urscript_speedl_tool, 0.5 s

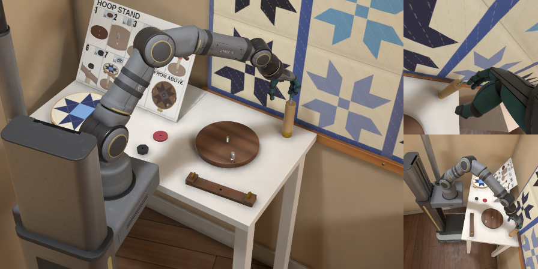R 256 1237 1582, -3 100 3, 93 2 37, 49, tips 13 8 104, 20 70 105, 5 70 105. Base. Camera 1425, 1 66 75, 100 -1 0

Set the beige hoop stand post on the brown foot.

speedl(in_tool([0.022, 0.040, 0.027, 0.00, -0.02, 0.35]), a=5)
rq_move(100)
set_thumb([0.000, 0.000, 0.000])
set_index([0.000, 0.000, 0.000])
set_middle([0.000, 0.000, 0.000])
set_base([0.000, 0.000, 0.000])
